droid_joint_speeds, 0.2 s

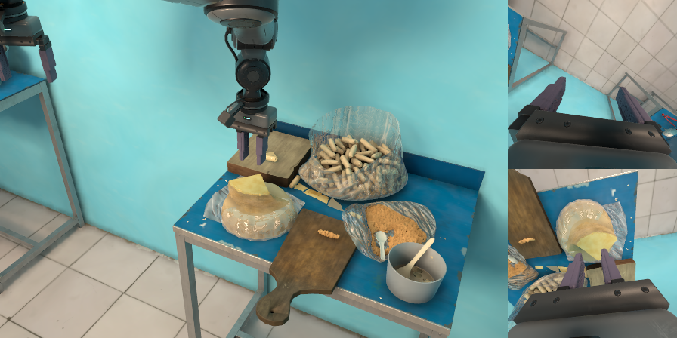R joints 63 56 -92 63 -61 -2 118, 480 -503 895, 0 0 -100, 37 93 0, 33. L joints 27 -13 -27 86 5 -115 26, 512 -8 1060, 0 0 -100, 0 100 0, 94. Torso joints 578. Base. Camera -400 -576 1470, 82 7 -57, 8 -100 0

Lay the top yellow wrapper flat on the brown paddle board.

[-0.02, -0.05, 0.00, -0.09, 0.02, 0.05, -0.01, 0.65, 0.00, 0.00, 0.00, 0.00, 0.00, 0.00, 0.00, 0.00, 0.000, 0.000, 0.000, 0.00]
